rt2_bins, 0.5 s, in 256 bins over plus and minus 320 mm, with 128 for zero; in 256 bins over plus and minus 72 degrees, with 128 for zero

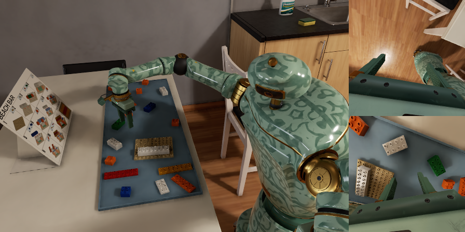R 634 -398 85, -1 1 -100, 44 -90 -2, 56. L 351 432 195, 0 0 -100, 0 -100 0, 110. Base. Camera 658 637 792, -19 -81 -56, -97 26 -5

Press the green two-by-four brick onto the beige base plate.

0 140 96 119 128 128 165 124 128 128 128 128 128 128 0 128 128 128
